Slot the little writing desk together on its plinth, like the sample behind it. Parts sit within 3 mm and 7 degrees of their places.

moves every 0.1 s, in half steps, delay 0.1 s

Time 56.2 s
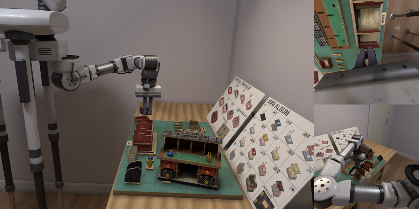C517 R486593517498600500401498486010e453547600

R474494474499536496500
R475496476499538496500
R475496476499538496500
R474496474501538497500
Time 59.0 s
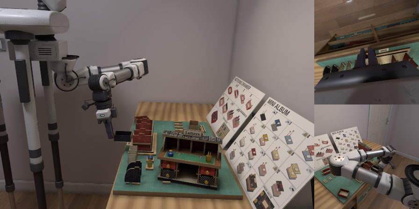C517 R452611483519598500501500600010e473548567

R500534500
R500518500
hold
hold
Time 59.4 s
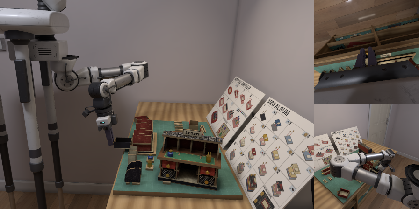C517 R452617483519598500501500600010e474551567

R504500499
R507502500499502503500
R504502499500502507500
R502500499499500510500
R502500499
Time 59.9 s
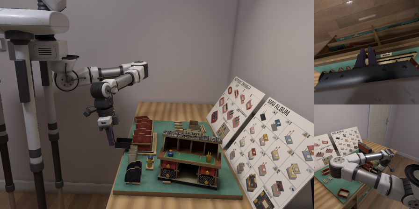C517 R453617483517599500502500600010e473552568

R503502501501500504500
R507502500501500502500
R510500501
R507500500
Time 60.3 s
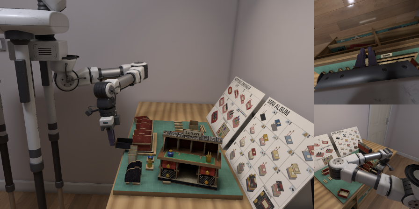C517 R454617483513599500501500600010e473553569

hold
R500500500
hold
R503500501
R510500501
R519500500501500502500
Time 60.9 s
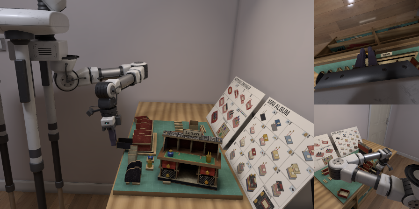C517 R455617483513599500501500600010e473553569

R533500500
R545500499
R549500499
R549500499
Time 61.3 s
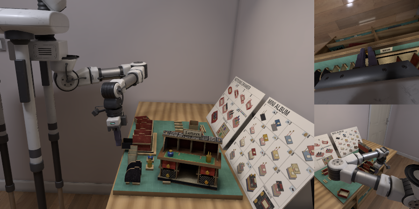C517 R461617483512599501501499600010e472553571

R543500500
R533500500
R521500498
R511500498
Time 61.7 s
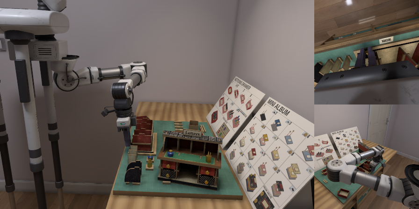C517 R470617483512599501501499600010e472553572

R504500499
hold
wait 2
R502498499
hold
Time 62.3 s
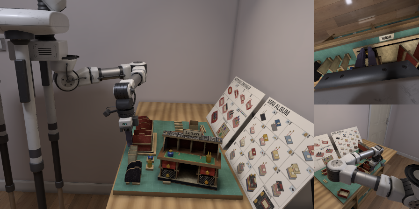C517 R472617483512599501501499600010e472553572

R501500497
hold
hold
hold
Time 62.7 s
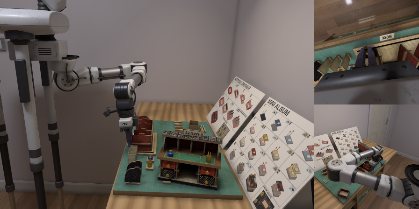C517 R472617483512599501501499600010e472553572

R500500500500500500510
hold
hold
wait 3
R500494500
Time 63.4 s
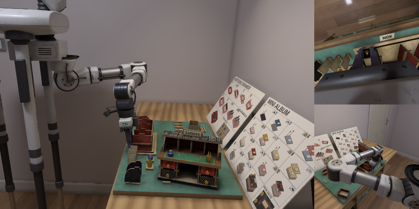C517 R472617483512599501501499600020e472553572

R500482500
R501458502
R501432502e496472501
R506414506500498500500e493466507
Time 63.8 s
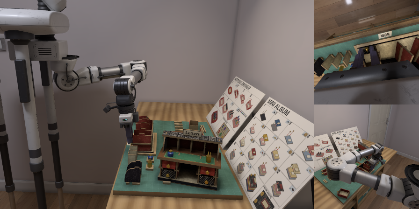C517 R472611483512599501501499600020e472550572

R515406516498492501500
R535416535497482502500
R552442554495472503500
R566476567495466503500
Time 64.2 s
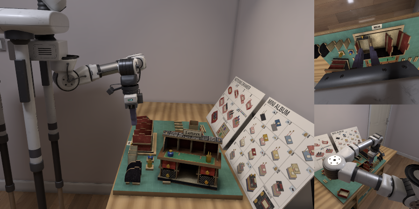C517 R477593488511599500492501600020e469543576

R571502571495464503500
R571516571495464503500
R571520571495464503500
R572522572495464503500
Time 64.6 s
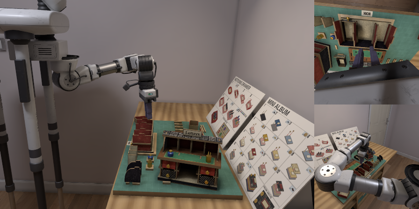C517 R492593503509600498467504594020e462545588

R572522572495462503500
R571522571496462505500
R571522571496464505500
R571520571496464505503
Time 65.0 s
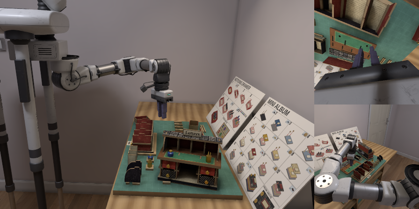C517 R507597518506600497442506581020e457549596

R572522572498462504500
R571520571498462504500
R571522571498464504500
R572520572498464504500
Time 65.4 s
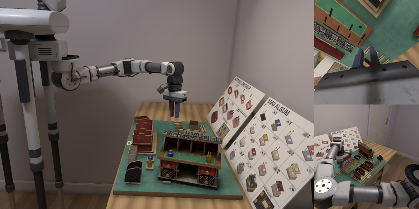C517 R522602534503600496422505562022e455552598

R572520572498464504500
R571522571498464504500
R571524571498464504500
R568524567498464504500
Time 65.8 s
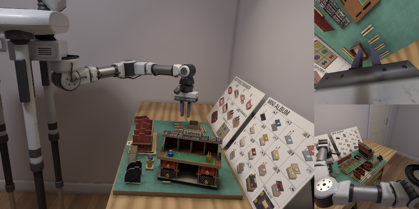C517 R537607549501600494408503540023e457554597

R563524564498466504500
R549524549499474503500
R531524530499484503500
R515518512
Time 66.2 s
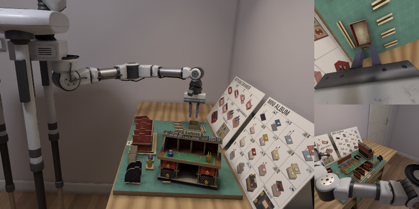C517 R548612561499600492402500519023e462557591

hold
R500500500502500499500
hold
hold
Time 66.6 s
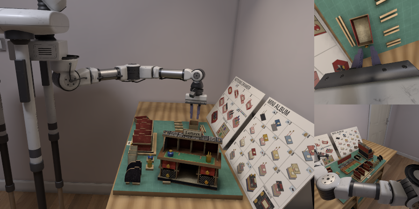C517 R549613562499600493401500517023e463558589

R502514499
R500526500
R499534498
R500530500
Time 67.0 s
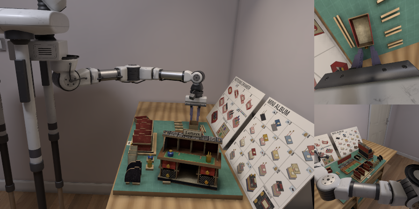C517 R549617562499600493401500517023e463559589

R500518500
R500506500
hold
R500500500500500500478
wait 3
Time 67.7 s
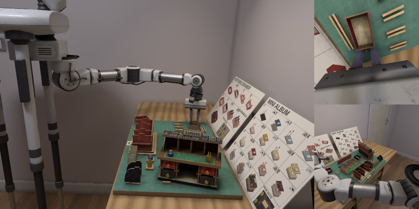C517 R549620562499600493401500517023e463561589

hold
hold
hold
hold
R500492500
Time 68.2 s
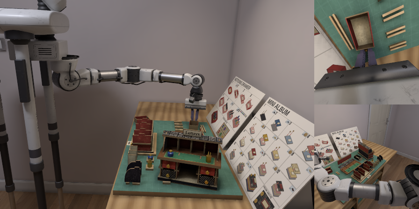C517 R549620562499600493401500517010e463561589

R499482498
R489464491500494500500
R475446476500484500500e486482519
R460442462501474502500
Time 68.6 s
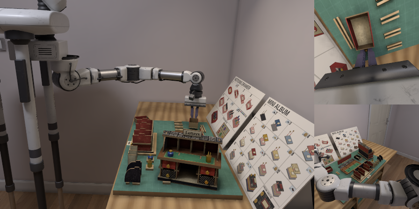C517 R548615561499600493401500514010e462559590

R451454451503468501500
R444470444501464502500
R440480441501462502500
R440484441501462502500
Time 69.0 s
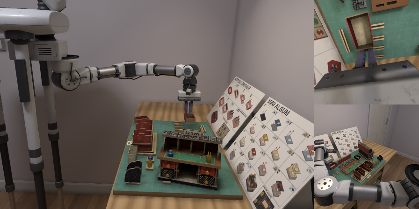C517 R537606550500600494401500490010e458555595

R440486439500464500500
R442488440498464501500
R440488441501462502500
R440486441501462502500
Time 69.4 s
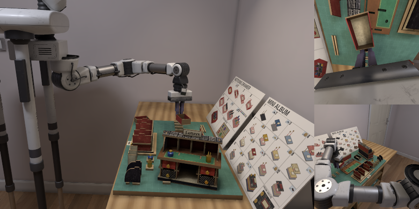C517 R525603537502600495407500464010e455552598

R442486440500462500500
R442486440498462501500
R442486440500462500500
R442486440500462500500
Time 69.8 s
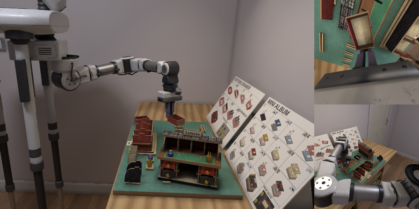C517 R512600525503600496420500439010e455549598

R440486441500462500500
R441486443500462500500
R443486442500462500500
R442486440498462501500
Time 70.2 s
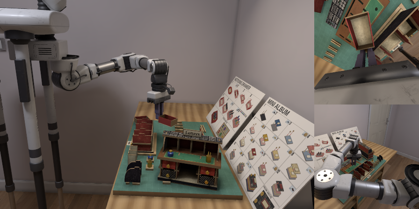C517 R500597512504600498440501420010e457544595

R442486440497462499500
R440486441499462498500
R440486441499464498500e520478461
R442488440500464500500
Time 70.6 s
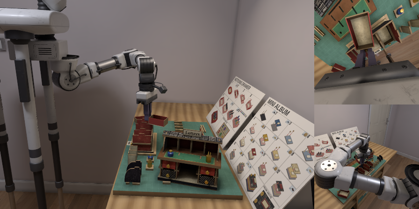C517 R487594499506600499464501407010e461538588

R443488442500462500500
R444496444499462498500
R447508449497466499500
R462518460497474499500
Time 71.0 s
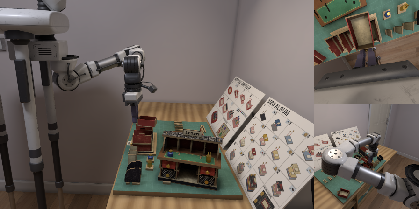C517 R475593487507600500490501400010e465533578

R481524479
R493522493500496500500
hold
R500502500
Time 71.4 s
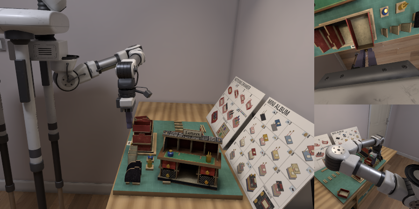C517 R471597483507600500499500400010e467532573

hold
hold
R503502501500498500500
R503506501
R502512499
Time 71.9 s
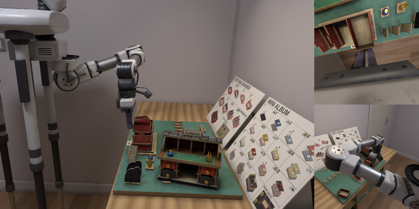C517 R472597483507600500500500400010e467532573

R500520500
R500526500
R500530500
R500532500499500498500
